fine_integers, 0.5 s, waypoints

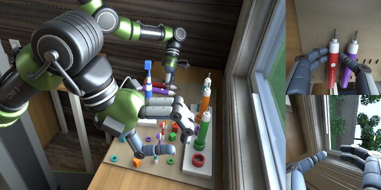R 501 -298 341, 89 -15 -42, 43 -3 90, 29, tips 0 -24 129, 12 23 131, -12 23 131. L 527 340 28, -3 -9 -100, -22 -97 9, 25, tips 0 20 145, 12 -22 146, -12 -21 146. Base. Camera 446 -545 623, -4 80 -60, 100 5 1
50136,-29821,34135,15899,13997,8453,2944,0,-2366,12939,1152,2288,13081,-1152,2288,13081,52712,33985,2762,30317,-3396,-353,2452,0,2034,14534,1151,-2172,14643,-1151,-2083,14613,0,0,0

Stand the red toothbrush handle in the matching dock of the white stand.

50146,-29824,34135,15900,13995,8455,2965,0,-2363,12961,1151,2272,13108,-1152,2272,13108,52693,33956,2711,30300,-3404,-371,447,0,602,14094,1151,-1072,14382,-1151,-1104,14358,7,-3,-1
